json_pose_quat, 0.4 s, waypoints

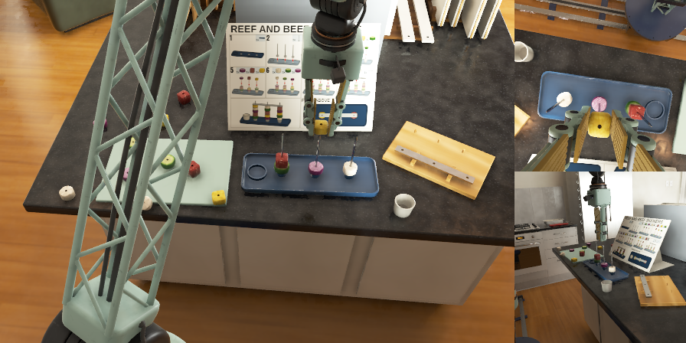R 629 -325 205, 0 0 -100, -4 100 0, 32. Camera -220 -251 1018, 65 6 -76, 9 -100 -1
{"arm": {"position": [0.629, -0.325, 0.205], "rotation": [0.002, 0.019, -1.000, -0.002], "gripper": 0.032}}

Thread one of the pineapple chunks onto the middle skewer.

{"arm": {"position": [0.630, -0.325, 0.144], "rotation": [-0.001, 0.019, -1.000, 0.000], "gripper": 0.028}}
